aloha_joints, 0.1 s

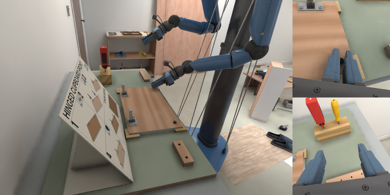R joints 2 -36 137 -17 -48 -159, 392 -274 266, 78 -24 -57, -30 -95 0, 64. L joints -45 -13 85 142 22 45, 416 -40 58, 72 -38 -58, -47 -88 0, 13. Torso joints 819. Base. Camera 821 769 483, -35 -80 -49, -92 38 4
[-0.777, -0.234, 1.488, 2.484, 0.390, 0.782, 0.13, 0.029, -0.631, 2.399, -0.300, -0.846, -2.781, 0.68, 0.819, 0.000, 0.000, 0.000]

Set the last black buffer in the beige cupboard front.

[-0.777, -0.230, 1.477, 2.471, 0.384, 0.796, 0.00, 0.027, -0.632, 2.399, -0.302, -0.846, -2.779, 0.68, 0.819, 0.000, 0.000, 0.000]
